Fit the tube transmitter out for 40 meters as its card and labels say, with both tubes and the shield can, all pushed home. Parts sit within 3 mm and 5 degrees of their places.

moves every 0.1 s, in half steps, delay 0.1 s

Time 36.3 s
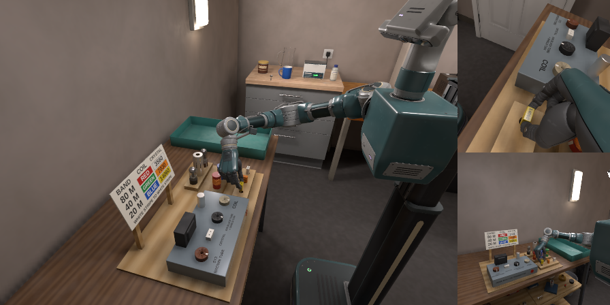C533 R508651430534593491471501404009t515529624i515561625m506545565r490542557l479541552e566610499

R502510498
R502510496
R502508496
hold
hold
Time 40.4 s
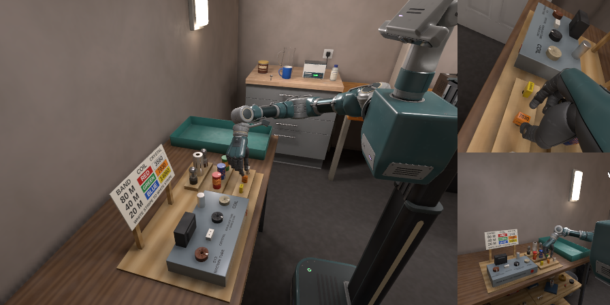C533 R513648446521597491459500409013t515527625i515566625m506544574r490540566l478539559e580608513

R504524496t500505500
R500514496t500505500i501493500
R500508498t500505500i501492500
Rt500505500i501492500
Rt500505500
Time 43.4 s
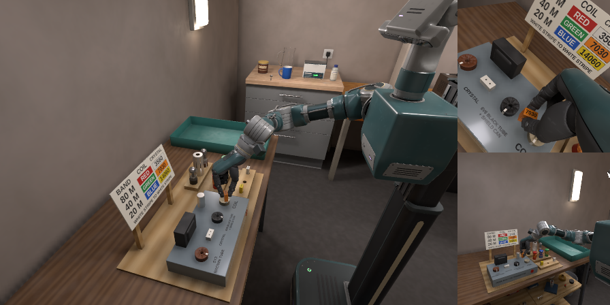C533 R493631394501598478400500495001t516535625i517557627m506545565r490542558l478541552e551606479

R478502436500538502500
R475506427500534500500e475490407
R477510427500524500500e476472419
R478516437502512500500e478458439
R484520456e484462462
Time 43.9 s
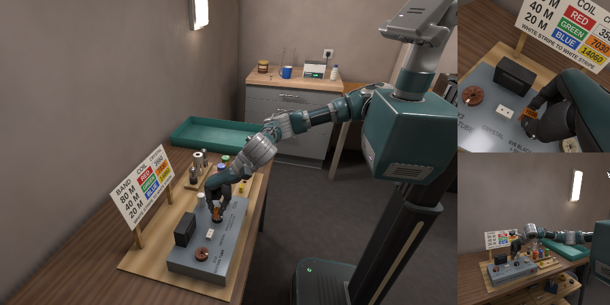C533 R486632377494598479403500526001t517535625i517557627m506545565r490542558l478541552e544603456

R490522475e490472481
R499512488e497488494
Re498494498
hold
R502500500
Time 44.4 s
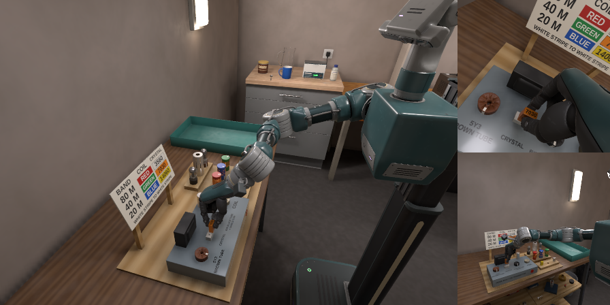C533 R484636370493598479404499528001t517535625i517557627m506545565r490542558l478541552e542597451

R500502502
R496504504502504504500
R491508505505506509500e498492498
R494506503e496488498
hold
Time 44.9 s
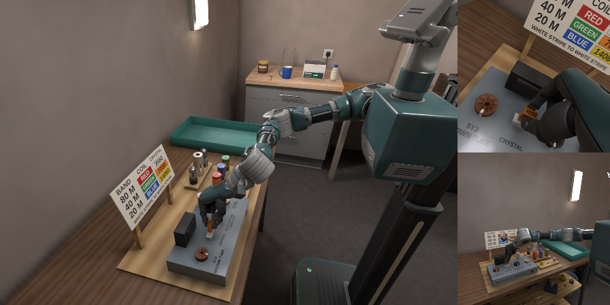C533 R482637371490598481405496530001t517535625i517557627m506545565r490542558l478541552e541596451

Rt500510497
hold
hold
hold
R502500500
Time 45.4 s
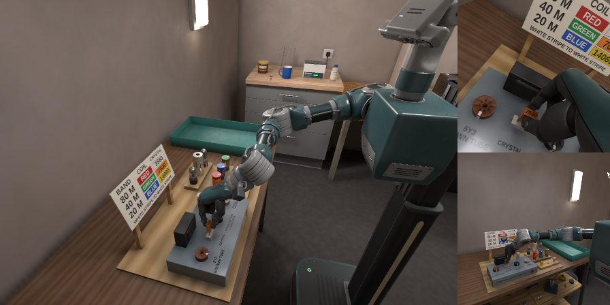C533 R482638371489598482405495530001t516535625i517557627m506545565r490542558l478541552e541596451

R504500502
hold
R502500500
hold
hold
R502498498502502502500
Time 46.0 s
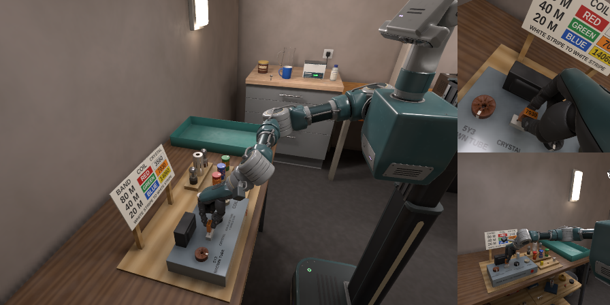C533 R482638372489598482405495530001t516535625i517557627m506545565r490542558l478541552e541596451

R502498496502506500500
R502502496502508500500
R502506496
R502510498
R502510500
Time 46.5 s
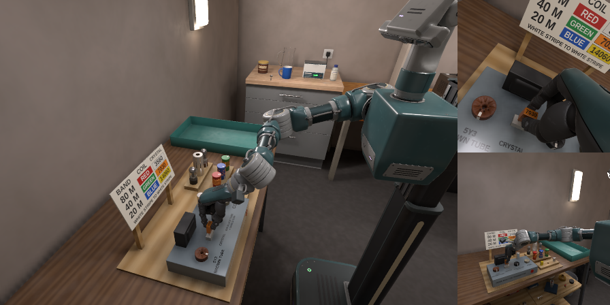C533 R482639371488598484406494534001t516535625i517557627m506545565r490542558l478541552e541596449

R502510500
R502510500
R502508500
hold
hold
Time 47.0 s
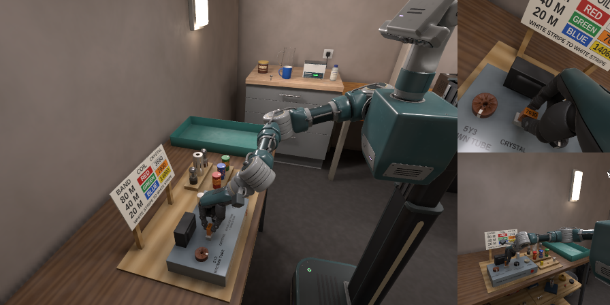C533 R482641371488598483406494534001t516535625i517557627m506545565r490542558l478541552e542597449

Rt501505499i500494498
R500504500t500499500i500499500
R500502500i500501500
R502498500t500499500i500502500
R502490500t500498500i500502500
R502482500t500497500i500503500
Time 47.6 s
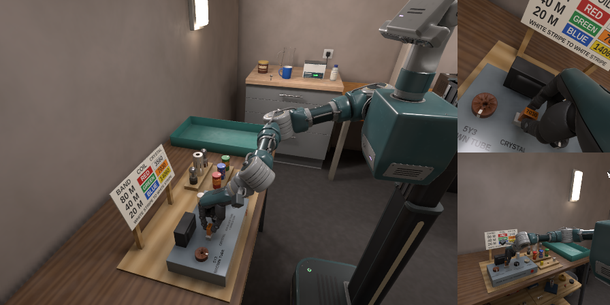C533 R482641371488598484406494534004t516533625i516558627m506545565r490542558l478541552e542597449

R506476499t500493499i499509499m500500502r500499502l500499502e496480504
R511476495m500501504r500498504l500499504e494472501
R517480492t500497500i499506499m500499506r500497504e494472501
R523486490t499500500i499501499m500500504r500498504l500500503e496482500
R521496492r500499503e498492500
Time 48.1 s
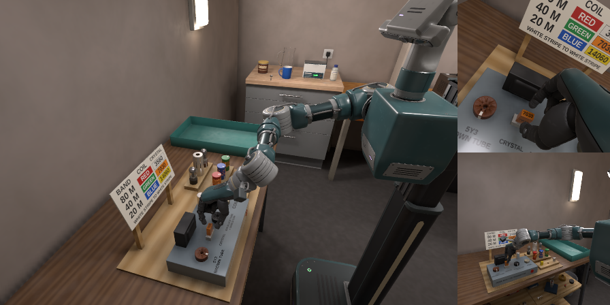C533 R484636370488598483406494534015t516526624i516567626m506545569r490540561l478540556e540592449

R515500493m500500502l500500502
Rr500501503l501499503
Rm500500502
R502500500m500500502
hold
